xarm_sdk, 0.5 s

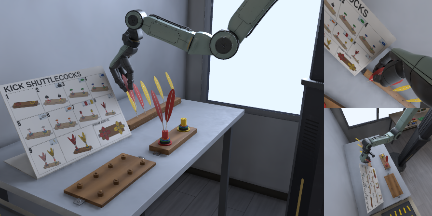R 502 414 1024, -31 -19 -93, 78 51 -36, 0, tips 20 45 148, 30 64 150, 8 63 150, -13 48 76. Base. Camera -632 945 1344, 81 -49 -31, -52 -85 1
arm.set_servo_cartesian([501.9, 414.3, 1024.2, -158.9, -0.3, 122.7])
arm.set_gripper_position(0)
arm.move_thumb(19.7, 45.4, 148.4)
arm.move_index(30.1, 64.4, 150.4)
arm.move_middle(8.4, 63.4, 149.6)
arm.move_ring(-13.3, 48.5, 75.8)
base.move(0.0, 0.0, 0.0)

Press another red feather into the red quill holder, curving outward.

arm.set_servo_cartesian([441.0, 431.7, 1029.8, -158.8, -0.8, 143.9])
arm.move_thumb(19.8, 47.3, 147.9)
arm.move_index(29.9, 63.4, 150.1)
arm.move_middle(8.3, 62.6, 149.2)
arm.move_ring(-13.3, 48.5, 76.3)
